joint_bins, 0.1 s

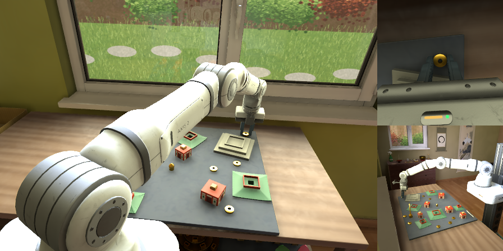R joints 26 79 36 5 56 -27, 768 -336 30, 16 -1 -99, -2 -100 0, 26. Torso joints 486. Base. Camera -159 -167 600, 86 7 -51, 10 -99 2

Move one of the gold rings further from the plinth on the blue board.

125 119 141 128 124 131 46 128 128 128 128
